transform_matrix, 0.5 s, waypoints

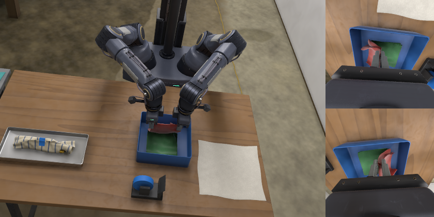R 563 -62 113, -8 5 -100, -100 -1 8, 12. L 562 58 112, -7 -5 -100, 100 0 -7, 4. Base. Camera 1533 -121 1248, -68 7 -73, -3 99 12
right matrix: 0.002 -0.997 -0.075 0.563 -0.999 -0.006 0.046 -0.062 -0.047 0.075 -0.996 0.113; gripper: 0.012
left matrix: -0.005 0.997 -0.072 0.562 0.999 0.002 -0.049 0.058 -0.049 -0.072 -0.996 0.112; gripper: 0.004
base: 0.000 0.000 0.000

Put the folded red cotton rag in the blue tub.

right matrix: 0.001 -0.995 -0.095 0.584 -0.999 -0.005 0.045 -0.063 -0.046 0.095 -0.994 0.083; gripper: 0.007
left matrix: -0.005 0.996 -0.090 0.583 0.999 0.001 -0.044 0.057 -0.044 -0.090 -0.995 0.082
